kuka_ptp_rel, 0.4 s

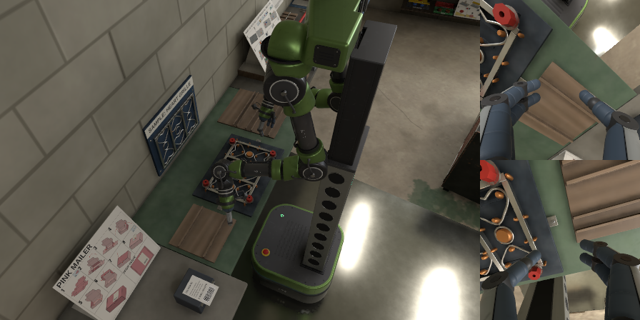R joints 12 -25 106 39 -85 83, 295 -196 900, -1 -1 -100, -17 -98 1, 60, tips 0 -39 145, 12 38 146, -12 38 147. L joints 16 -24 106 -36 -94 -71, 251 333 899, 2 -3 -100, -56 83 -3, 59, tips 0 39 145, 12 -38 147, -12 -38 146. Torso joints 825. Base. Camera -174 1029 2211, 29 -58 -76, -91 -42 -4

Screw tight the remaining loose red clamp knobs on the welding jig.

R: PTP_REL {A1 6.11, A2 2.95, A3 -2.06, A4 1.00, A5 2.14, A6 3.20}
R: GRIP(60.4)
L: PTP_REL {A1 9.52, A2 4.81, A3 -3.81, A4 0.04, A5 -3.71, A6 3.22}
L: GRIP(60.1)
